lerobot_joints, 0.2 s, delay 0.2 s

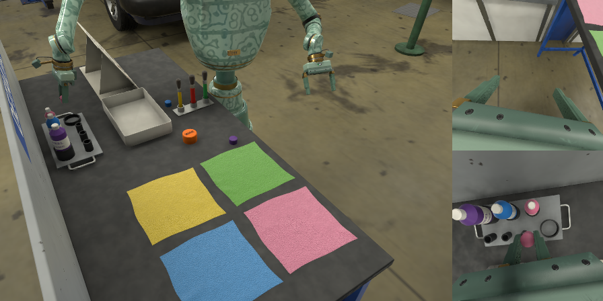R joints 14 102 -52 81 111 -50 67, 279 -720 172, 11 -24 -97, -93 -38 -1, 25. L joints -18 42 -5 128 36 -72 52, 381 328 108, 64 0 -77, 0 -100 0, 110. Torso joints 430. Base. Camera 1547 -421 885, -73 20 -65, 26 96 0
{"right_j1.pos": 14.2, "right_j2.pos": 102.5, "right_j3.pos": -52.2, "right_j4.pos": 81.1, "right_j5.pos": 110.8, "right_j6.pos": -49.5, "right_j7.pos": 67.4, "right_grip.pos": 23, "left_j1.pos": -17.7, "left_j2.pos": 42.1, "left_j3.pos": -5.3, "left_j4.pos": 128.2, "left_j5.pos": 35.9, "left_j6.pos": -71.6, "left_j7.pos": 52.3, "left_grip.pos": 100, "t1.pos": 429.7, "forward.pos": 0.0, "left.pos": 0.0, "turn_left.pos": 0.0}

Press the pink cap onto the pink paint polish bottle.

{"right_j1.pos": 17.6, "right_j2.pos": 93.0, "right_j3.pos": -47.0, "right_j4.pos": 60.7, "right_j5.pos": 116.1, "right_j6.pos": -59.5, "right_j7.pos": 54.2, "right_grip.pos": 0, "left_j1.pos": -17.7, "left_j2.pos": 42.1, "left_j3.pos": -5.3, "left_j4.pos": 128.2, "left_j5.pos": 35.9, "left_j6.pos": -71.6, "left_j7.pos": 52.3, "left_grip.pos": 100, "t1.pos": 429.7, "forward.pos": 0.0, "left.pos": 0.0, "turn_left.pos": 0.0}
